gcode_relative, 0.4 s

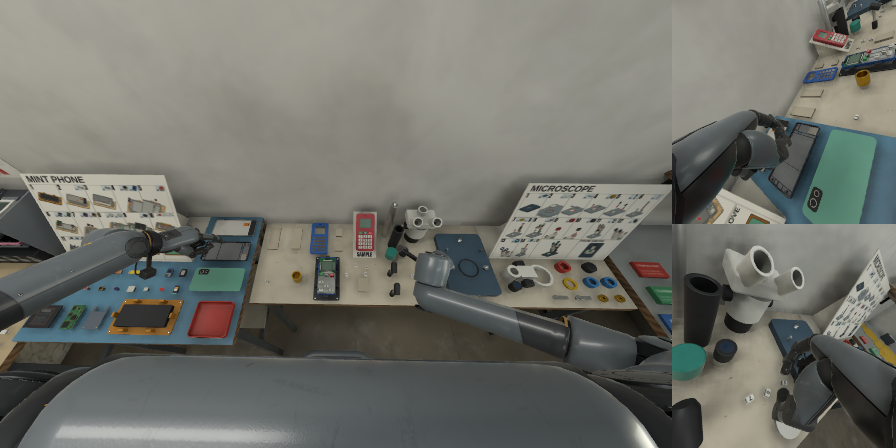R 413 -291 65, -1 2 -100, 62 -79 -2, 9, tips 17 29 108, 26 64 109, 6 43 74, -13 40 67. L 424 416 142, 1 0 -100, -82 57 -1, 0, tips 35 -77 95, 30 -110 121, 6 -40 65, -13 -37 59. Base. Camera 121 1 757, 56 1 -83, 2 -100 0

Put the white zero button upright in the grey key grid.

T1 G91 G1 X-0.7 Y-6.2 Z-41.1 A-0.5 B0.1 C-0.6 S8.2
